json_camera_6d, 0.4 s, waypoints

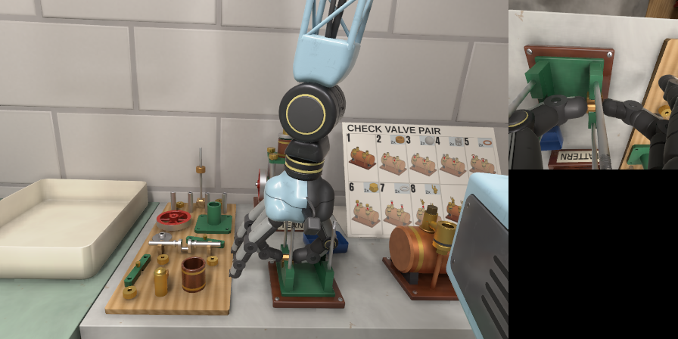R 61 163 559, -9 90 42, -100 -7 -5, 16, tips 0 -19 158, 30 94 176, 0 20 160, -30 94 176. Base. Camera 376, 4 -96 -29
{"arm": {"position": [0.061, 0.163, 0.559], "rotation": [0.017, 0.422, -0.906, -0.996, -0.072, -0.052], "gripper": 0.016, "thumb": [0.000, -0.019, 0.158], "index": [0.030, 0.094, 0.176], "middle": [0.000, 0.020, 0.160], "ring": [-0.030, 0.094, 0.176]}, "base": [0.000, 0.000, 0.000]}

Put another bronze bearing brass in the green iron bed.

{"arm": {"position": [0.061, 0.155, 0.557], "rotation": [0.017, 0.423, -0.906, -0.996, -0.072, -0.052], "gripper": 0.024, "thumb": [0.000, -0.024, 0.158], "index": [0.030, 0.112, 0.167], "middle": [0.000, 0.022, 0.160], "ring": [-0.030, 0.112, 0.167]}, "base": [0.000, 0.000, 0.000]}
